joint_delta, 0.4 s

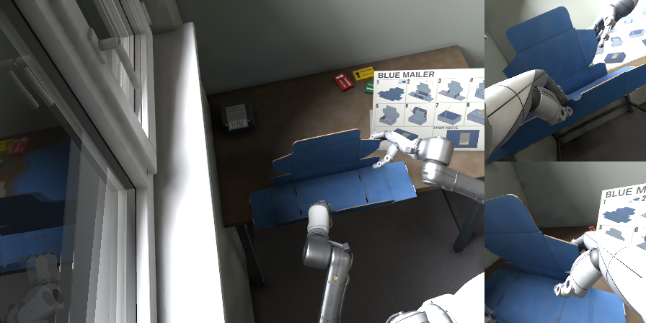R joints 38 21 -35 114 20 -72 85, 676 11 954, 16 70 -69, 98 -18 4, 62, tips 12 12 134, 25 89 136, 6 92 135, -12 89 131. L joints 5 34 -16 129 28 -50 25, 587 214 858, 38 -37 -85, -84 24 -49, 0, tips 17 -43 133, 22 -57 135, 6 -55 135, -11 -55 130. Torso joints 665. Base. Camera -125 539 2373, 56 -7 -82, -34 -93 -15

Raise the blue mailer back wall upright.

R529512536443612509473531t497482500i500517500m500514501r500518501 L503500500497502501500500t497469485i499517492m499510494r500504498 B500500500
